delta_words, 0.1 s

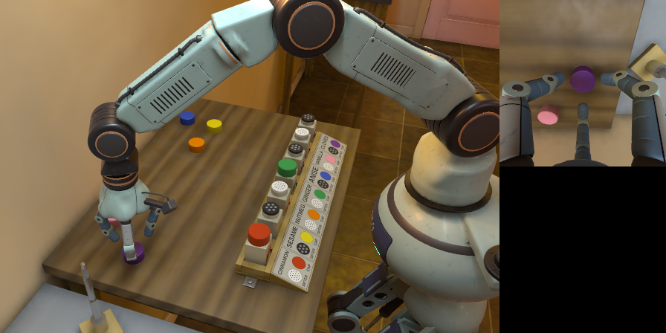R -205 672 625, 0 100 0, -74 0 -67, 56, tips 0 -36 146, 31 18 146, -30 18 147. Base. Camera 1570, 2 61 79, 100 -4 0

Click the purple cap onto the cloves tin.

R down 15 cw 1 close 8t500504500i496498500m505497500 B500500500
